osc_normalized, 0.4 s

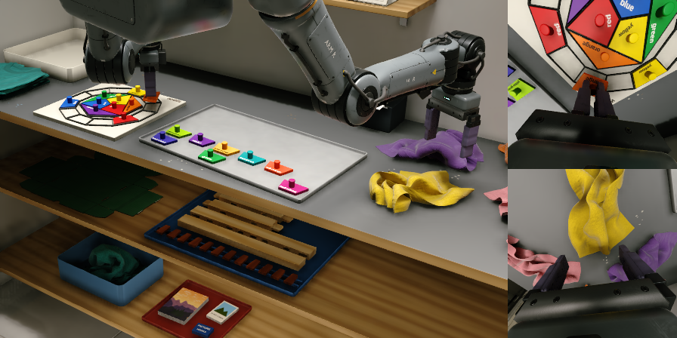R 607 -236 124, 0 0 -100, 15 99 0, 94. L 365 559 63, 0 0 -100, 53 85 0, 13. Base. Camera -629 -980 768, 59 66 -46, 75 -66 2

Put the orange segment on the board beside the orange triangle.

[0.000, 0.000, 0.000, 0.000, 0.000, 0.000, -1.00, -0.001, 0.003, -0.111, 0.000, 0.000, 0.000, 1.00, 0.000, 0.000, 0.000]
